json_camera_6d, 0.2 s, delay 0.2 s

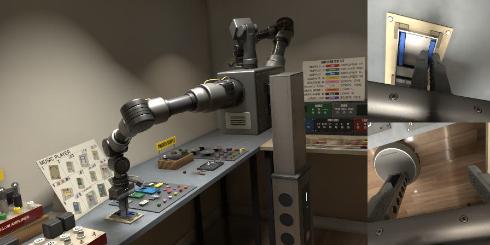R 356 -217 2244, 9 98 16, 55 -19 82, 110. L -242 371 1544, 9 98 16, -51 19 -84, 5. Base. Camera 623, -9 -98 -16
{"right": {"position": [0.356, -0.217, 2.244], "rotation": [-0.833, -0.015, 0.553, 0.546, -0.187, 0.817], "gripper": 0.110}, "left": {"position": [-0.242, 0.371, 1.544], "rotation": [0.854, 0.006, -0.520, -0.512, 0.185, -0.839], "gripper": 0.005}, "base": [0.000, 0.000, 0.000]}

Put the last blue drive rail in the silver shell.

{"right": {"position": [0.356, -0.217, 2.244], "rotation": [-0.833, -0.015, 0.553, 0.546, -0.187, 0.817], "gripper": 0.110}, "left": {"position": [-0.241, 0.374, 1.543], "rotation": [0.854, 0.007, -0.520, -0.512, 0.185, -0.839], "gripper": 0.007}, "base": [0.000, 0.000, 0.000]}
